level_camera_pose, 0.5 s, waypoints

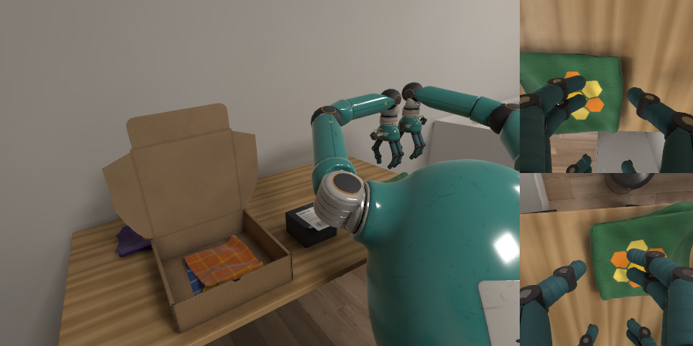R 546 436 1105, 1 100 -3, 46 -3 -89, 43, tips 0 -31 146, 12 30 147, -12 30 146. L 441 442 1047, 1 100 -3, -44 3 90, 44, tips 0 31 146, 12 -30 147, -12 -30 147. Base. Camera 1362, -3 39 92, 100 9 0
R636609526501600497546497411043t500500500i500500500m500500500 L610611512501600497456503590044t500500500i500500500m500500500 B500500500

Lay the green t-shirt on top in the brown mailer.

R635624532502600496550496413044 L609625516502600496454504589044
